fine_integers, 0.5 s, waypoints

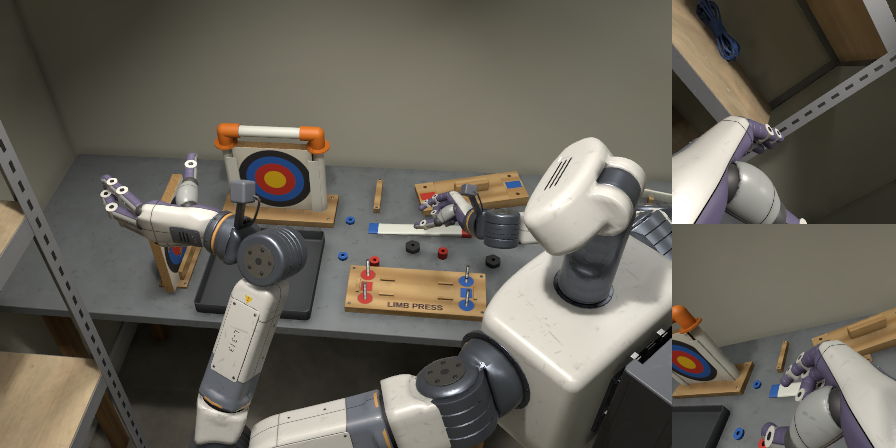R 544 -181 998, 67 53 -52, 60 -80 -3, 28, tips 15 17 124, 15 77 125, 6 43 75, -10 40 66, -22 39 60. L 498 404 1480, 96 -26 9, -26 -97 0, 96, tips 15 12 123, 21 -106 124, 4 -106 125, -13 -107 122, -28 -104 102. Base. Camera -259 651 2091, 58 -43 -70, -63 -78 -4
54431,-18087,99791,-23571,-7658,-13091,2778,1523,1724,12408,1517,7673,12531,588,4331,7457,-984,4027,6618,-2163,3894,5953,49763,40420,147972,19835,-2565,21646,9600,1501,1195,12310,2112,-10564,12424,395,-10618,12530,-1256,-10691,12154,-2815,-10437,10222,0,0,0

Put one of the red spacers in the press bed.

51972,-26456,87429,-26418,-7003,-10901,2797,1516,1714,12407,1503,7690,12531,583,4409,7476,-989,4038,6542,-2130,3888,5889,49778,40422,147975,19838,-2558,21645,9600,1500,1195,12310,2112,-10563,12425,395,-10616,12531,-1257,-10692,12153,-2815,-10436,10223,-3,3,1
